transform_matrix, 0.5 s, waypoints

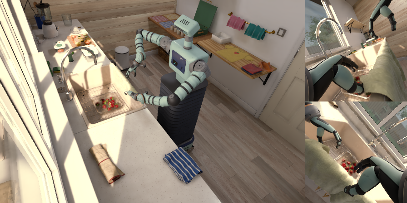R 372 -267 993, 0 0 -100, 100 0 0, 50, tips 13 8 104, 18 70 105, 4 71 105. L 460 -127 911, -5 -63 -78, -60 64 -48, 49, tips 13 -8 105, 18 -70 105, 3 -70 105. Base. Camera 1019 1099 2063, -41 -62 -67, -86 50 6
right matrix: 0.002 1.000 0.005 0.372 1.000 -0.002 -0.002 -0.267 -0.002 0.005 -1.000 0.993; gripper: 0.050; thumb: 0.013 0.008 0.104; index: 0.018 0.070 0.105; middle: 0.004 0.071 0.105
left matrix: -0.798 -0.601 -0.047 0.460 -0.446 0.640 -0.626 -0.127 0.406 -0.478 -0.779 0.911; gripper: 0.049; thumb: 0.013 -0.008 0.105; index: 0.018 -0.070 0.105; middle: 0.003 -0.070 0.105
base: 0.000 0.000 0.000

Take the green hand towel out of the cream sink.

right matrix: 0.000 1.000 0.001 0.372 1.000 0.000 -0.003 -0.267 -0.003 0.001 -1.000 0.993; index: 0.018 0.071 0.105
left matrix: -0.915 -0.397 -0.071 0.453 -0.289 0.768 -0.571 -0.132 0.281 -0.502 -0.818 0.914; gripper: 0.044; thumb: 0.013 -0.014 0.105; index: 0.018 -0.067 0.105; middle: 0.003 -0.068 0.105
